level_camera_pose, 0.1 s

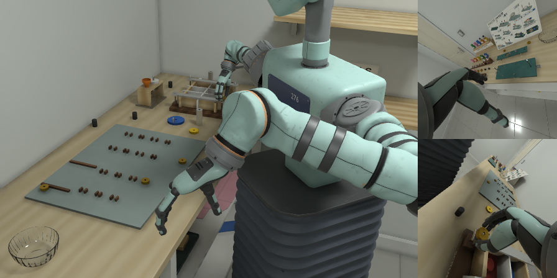R 73 739 1733, 0 100 -5, -57 -4 -82, 30, tips 12 18 104, 20 61 105, 6 60 106. L -22 466 585, 0 100 0, 91 0 42, 81, tips 13 10 103, 18 -89 104, 3 -90 105. Base. Camera 828, 1 48 88, 100 -2 0
R518685683500600495443496418030t500500500i500500500m500500500 L494617396500600500591500542081t500500500i500500500m500500500 B500500500

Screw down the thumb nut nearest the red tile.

R518685683501600495442496419024t500504500i500497500m500495500
